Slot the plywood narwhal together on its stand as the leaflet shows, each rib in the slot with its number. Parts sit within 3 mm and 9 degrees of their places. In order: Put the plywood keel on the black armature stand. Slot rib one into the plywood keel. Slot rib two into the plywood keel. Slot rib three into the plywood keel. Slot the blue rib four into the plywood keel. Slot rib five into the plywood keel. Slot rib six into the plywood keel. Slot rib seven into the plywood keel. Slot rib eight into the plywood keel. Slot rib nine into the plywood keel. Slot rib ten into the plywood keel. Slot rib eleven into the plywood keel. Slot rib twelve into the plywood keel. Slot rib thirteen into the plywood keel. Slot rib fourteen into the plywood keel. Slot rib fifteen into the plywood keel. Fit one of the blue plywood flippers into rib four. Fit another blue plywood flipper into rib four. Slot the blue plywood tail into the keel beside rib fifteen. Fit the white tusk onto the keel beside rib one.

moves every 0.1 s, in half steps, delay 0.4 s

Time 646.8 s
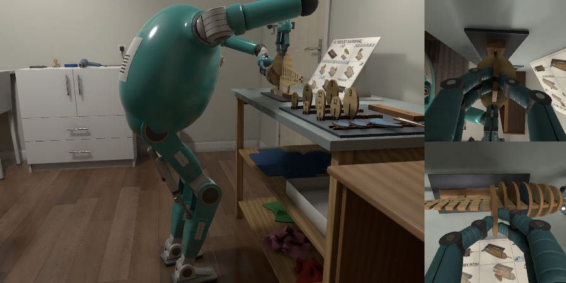C514 R580506680500600509482491598000t500491645i512509646m488508647e583460601 L574529725513546412599499514000t500509645i512492646m488492646e495482776

hold
hold
R500500500
hold
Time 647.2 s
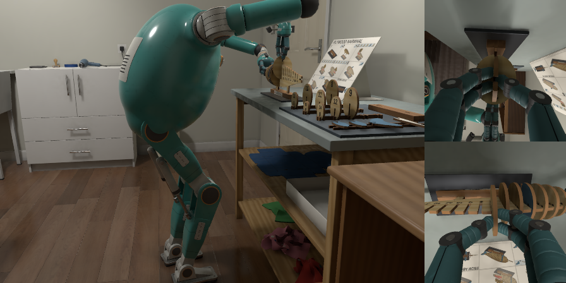C514 R580509680500600509482491598000t500491645i512509646m488508647e583462601 L574529725513547412599500514000t500509645i512492646m488492646e495481776

hold
hold
Rt500513494i500490496m500489495
Rt500502499i500498499m500498499
Rt500499500i500501500m500501500
Rt500498500i500502500m500502500
Rt500498500i500502500m500502500
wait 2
Rm500502500
R500492500503500500500t500496500i500504500m500505500
R501470502507504502500t500495500
R499460506510506503500
R496472518510506503500
R494492522507504502500
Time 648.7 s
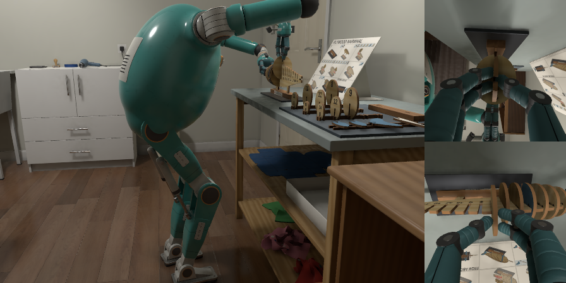C514 R580509680500600509482491598007t500488645i512512647m488511647e583462601 L574529725513547412599500514000t500509645i512492646m488492646e495481776

R496506515
R499512506502500499500
R502518499
R500524497
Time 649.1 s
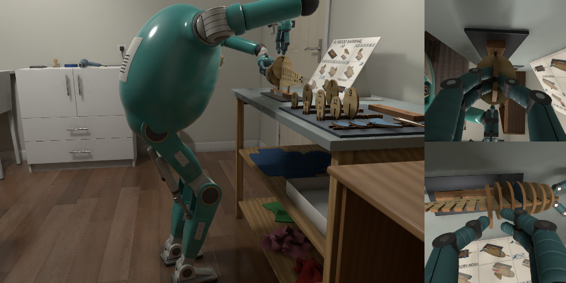C514 R580503682498599515485485598015t500483645i512515647m488516647e583460600 L574529725513547412599499514000t500509645i512492646m488492646e495481776

R502534499
R502538499
R502540499t500497502
R502536499
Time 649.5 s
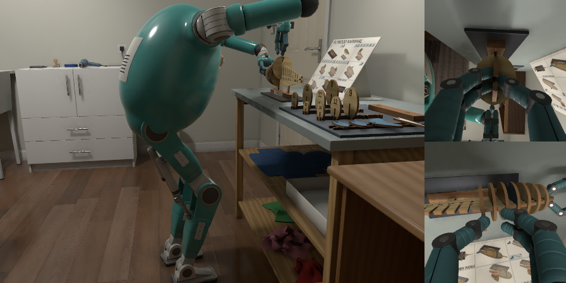C514 R579505684499599516486484598014t500484645i512516647m488516647e583462601 L574529725513547412599499514000t500509645i512492646m488492646e495481776

R500528497t500496502
R499520496
Rt500495502
R502514499t500493503
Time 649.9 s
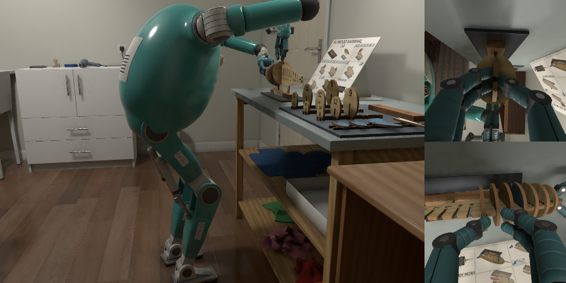C514 R579511684499599516486484598014t500485644i512516647m488516647e584465600 L574529725513547412599499514000t500509645i512492646m488492646e495481776

Rt500492503
hold
R500508497498502501500t500491504
R501492494498510501500t500490504e498486494
